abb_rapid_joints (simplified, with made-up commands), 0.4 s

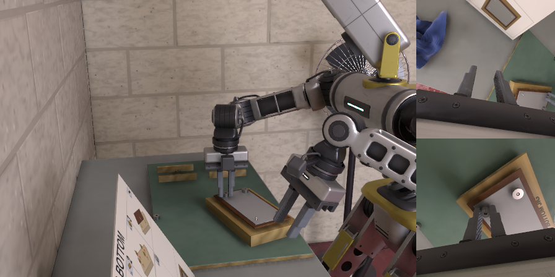R joints 68 29 -68 104 -106 104 166, 420 -97 67, 0 0 -100, -99 12 0, 15. L joints 44 73 -27 128 -99 89 63, 404 281 165, 39 -17 -90, 23 -93 28, 33. Torso joints 349. Base. Camera 718 1004 585, -21 -93 -31, -97 23 -2
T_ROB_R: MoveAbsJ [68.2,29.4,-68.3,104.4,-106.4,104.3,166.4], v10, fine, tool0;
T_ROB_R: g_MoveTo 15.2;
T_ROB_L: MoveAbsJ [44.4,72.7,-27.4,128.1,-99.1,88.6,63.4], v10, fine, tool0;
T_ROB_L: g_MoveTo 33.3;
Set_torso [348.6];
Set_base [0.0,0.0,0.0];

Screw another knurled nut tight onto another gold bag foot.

T_ROB_R: MoveAbsJ [68.1,29.4,-68.3,104.4,-106.5,104.2,166.1], v10, fine, tool0;
T_ROB_R: g_MoveTo 30.2;
